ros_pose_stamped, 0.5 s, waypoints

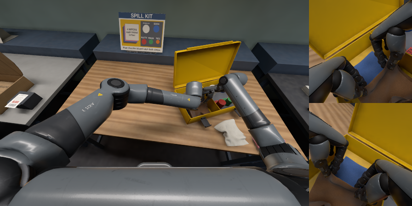R 538 -338 87, -35 12 -93, 89 36 -28, 0, tips 16 37 124, 24 53 126, 6 55 124, -14 42 57. L 512 -249 84, -24 -28 -93, -96 -7 27, 0, tips 16 -36 125, 24 -52 125, 6 -51 125, -14 -43 56. Base. Head 0 55. Camera 122 0 655, 57 0 -82, 0 -100 0
right_pose: {position: {x: 0.5381, y: -0.3378, z: 0.0867}, orientation: {x: -0.561, y: -0.806, z: 0.051, w: 0.179}}
right_gripper: {position: 0.0004}
right_thumb: {thumb_x: 0.0163, thumb_y: 0.0374, thumb_z: 0.1240}
right_index: {index_x: 0.0240, index_y: 0.0534, index_z: 0.1258}
right_middle: {middle_x: 0.0056, middle_y: 0.0551, middle_z: 0.1239}
right_ring: {ring_x: -0.0135, ring_y: 0.0424, ring_z: 0.0566}
left_pose: {position: {x: 0.5119, y: -0.2493, z: 0.0841}, orientation: {x: 0.733, y: -0.655, z: 0.004, w: 0.185}}
left_gripper: {position: 0.0000}
left_thumb: {thumb_x: 0.0165, thumb_y: -0.0358, thumb_z: 0.1249}
left_index: {index_x: 0.0239, index_y: -0.0519, index_z: 0.1253}
left_middle: {middle_x: 0.0056, middle_y: -0.0515, middle_z: 0.1247}
left_ring: {ring_x: -0.0135, ring_y: -0.0426, ring_z: 0.0560}
base: {forward: 0.0000, left: 0.0000, turn_left: 0.000}
head: {pan: 0.001, tilt: 0.961}

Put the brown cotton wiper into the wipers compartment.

right_pose: {position: {x: 0.5704, y: -0.3298, z: 0.0606}, orientation: {x: -0.563, y: -0.812, z: 0.015, w: 0.151}}
right_gripper: {position: 0.0000}
right_thumb: {thumb_x: 0.0190, thumb_y: 0.0562, thumb_z: 0.1172}
right_index: {index_x: 0.0230, index_y: 0.0400, index_z: 0.1207}
right_middle: {middle_x: 0.0056, middle_y: 0.0493, middle_z: 0.1211}
right_ring: {ring_x: -0.0133, ring_y: 0.0416, ring_z: 0.0571}
left_pose: {position: {x: 0.5452, y: -0.2374, z: 0.0569}, orientation: {x: 0.731, y: -0.665, z: 0.023, w: 0.149}}
left_thumb: {thumb_x: 0.0185, thumb_y: -0.0584, thumb_z: 0.1169}
left_index: {index_x: 0.0228, index_y: -0.0385, index_z: 0.1203}
left_middle: {middle_x: 0.0056, middle_y: -0.0432, middle_z: 0.1201}
left_ring: {ring_x: -0.0134, ring_y: -0.0420, ring_z: 0.0564}
